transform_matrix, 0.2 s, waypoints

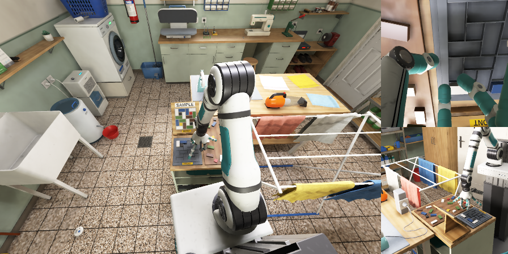R 485 -10 66, 0 1 -100, 93 38 0, 34, tips 0 -25 147, 112 -36 130, 15 21 147, -15 20 147, -113 -37 129. Base. Camera 17 168 885, 61 -15 -78, -24 -97 0
matrix: -0.377 0.926 0.000 0.485 0.926 0.377 0.008 -0.010 0.007 0.003 -1.000 0.066; gripper: 0.034; thumb: 0.000 -0.025 0.147; index: 0.112 -0.036 0.130; middle: 0.015 0.021 0.147; ring: -0.015 0.020 0.147; little: -0.113 -0.037 0.129
base: 0.000 0.000 0.000

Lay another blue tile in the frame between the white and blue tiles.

matrix: -0.658 0.753 -0.004 0.458 0.753 0.658 -0.002 -0.056 0.001 -0.004 -1.000 0.066; thumb: 0.000 -0.025 0.146; index: 0.113 -0.037 0.129; middle: 0.014 0.021 0.146; ring: -0.014 0.020 0.147
